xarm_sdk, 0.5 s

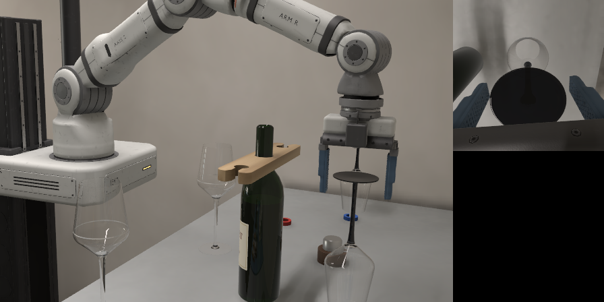R 731 -195 1017, 1 0 -100, 100 -2 1, 95. Base. Camera 802 -1058 1241, -32 93 -19, 94 34 2
arm.set_servo_cartesian([730.7, -195.4, 1016.9, 179.5, -0.2, 89.1])
arm.set_gripper_position(731)
base.move(0.0, 0.0, 0.0)

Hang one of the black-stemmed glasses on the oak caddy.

arm.set_servo_cartesian([730.1, -195.1, 1012.8, 179.5, -0.1, 89.1])
arm.set_gripper_position(530)
base.move(-0.1, 0.0, 0.0)
